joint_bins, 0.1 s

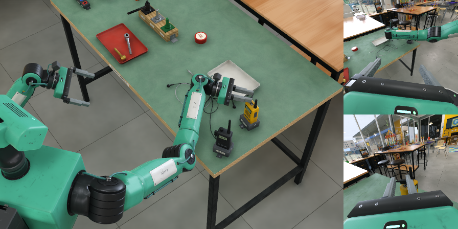R joints 55 20 -29 44 -50 -92 -92, 772 -567 996, 4 -99 -9, -100 -4 0, 29. L joints 39 23 -27 121 -109 74 -28, 542 16 1124, 27 -86 -43, -95 -18 -24, 110. Torso joints 670. Camera -493 -654 2446, 59 20 -78, 28 -96 -3

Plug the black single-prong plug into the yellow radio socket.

127 129 128 131 129 129 127 91 128 128 128 128 128 128 128 255 128
